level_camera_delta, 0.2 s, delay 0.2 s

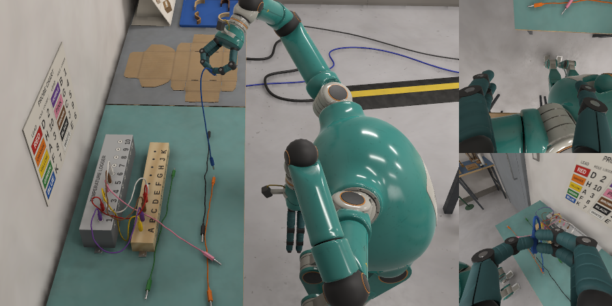R -52 955 1355, -50 58 -65, -79 0 61, 3, tips 0 -12 130, 12 8 131, -12 9 131. L 161 1099 913, 0 100 0, 4 0 100, 126, tips 0 75 145, 12 -74 147, -12 -74 147. Base. Camera 1449, 0 69 73, 100 0 0

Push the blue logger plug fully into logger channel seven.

R500500500500500500497t500520484i500484489m500482488 L500500500 B500500500
